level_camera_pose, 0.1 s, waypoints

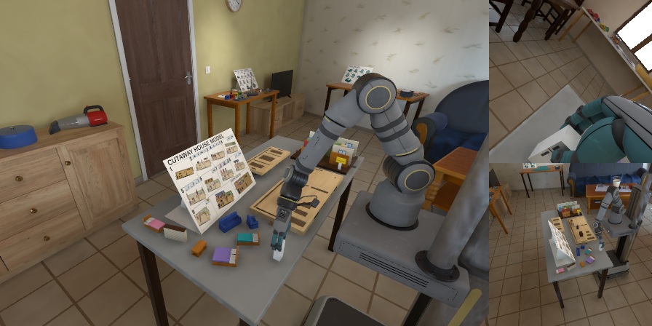R 124 576 569, 0 100 0, -53 0 -85, 19, tips 13 25 104, 20 56 105, 6 57 105. Base. Camera 637, 1 46 89, 100 -2 0
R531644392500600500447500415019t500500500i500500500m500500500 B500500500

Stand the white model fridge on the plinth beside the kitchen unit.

R531638392500600501448501415005t502517493i499491498m499492497
